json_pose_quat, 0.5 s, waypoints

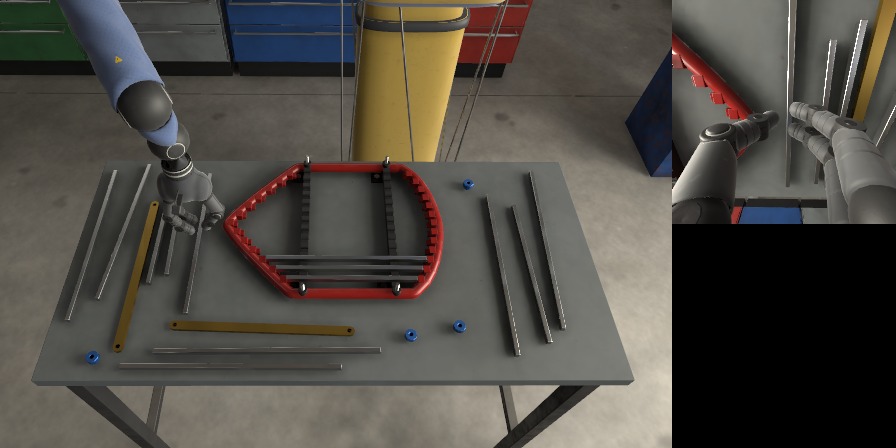R 569 -541 918, 1 1 -100, -4 -100 -1, 12, tips 0 -18 176, 15 17 178, -15 17 178. Base. Camera 1266 -232 1881, -59 1 -81, -1 100 1
{"arm": {"position": [0.569, -0.541, 0.918], "rotation": [0.004, -1.000, 0.022, -0.003], "gripper": 0.012, "thumb": [0.000, -0.018, 0.176], "index": [0.015, 0.017, 0.178], "middle": [-0.015, 0.017, 0.178]}, "base": [0.000, 0.000, 0.000]}

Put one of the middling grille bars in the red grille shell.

{"arm": {"position": [0.568, -0.552, 0.903], "rotation": [0.001, -1.000, -0.004, -0.002]}}
